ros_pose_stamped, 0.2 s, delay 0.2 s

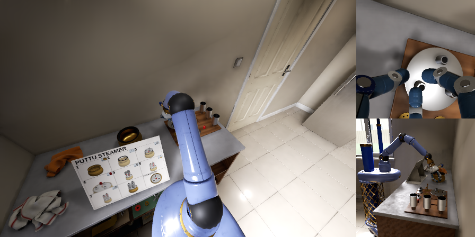R 705 -114 126, 47 -11 -88, -25 -97 -1, 20, tips 0 -18 147, 15 9 146, -15 9 147. Base. Camera 16 116 785, 66 -31 -68, -42 -91 0
pose: {position: {x: 0.7050, y: -0.1135, z: 0.1259}, orientation: {x: 0.961, y: -0.122, z: 0.246, w: 0.026}}
gripper: {position: 0.0195}
thumb: {thumb_x: 0.0000, thumb_y: -0.0178, thumb_z: 0.1466}
index: {index_x: 0.0151, index_y: 0.0090, index_z: 0.1464}
middle: {middle_x: -0.0154, middle_y: 0.0091, middle_z: 0.1466}
base: {forward: 0.0000, left: 0.0000, turn_left: 0.000}

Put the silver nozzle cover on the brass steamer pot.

pose: {position: {x: 0.7048, y: -0.1561, z: 0.1124}, orientation: {x: 0.959, y: -0.191, z: 0.206, w: 0.044}}
gripper: {position: 0.0196}
thumb: {thumb_x: 0.0000, thumb_y: -0.0181, thumb_z: 0.1468}
index: {index_x: 0.0154, index_y: 0.0092, index_z: 0.1465}
middle: {middle_x: -0.0151, middle_y: 0.0091, middle_z: 0.1465}
base: {forward: 0.0000, left: -0.0002, turn_left: 0.000}
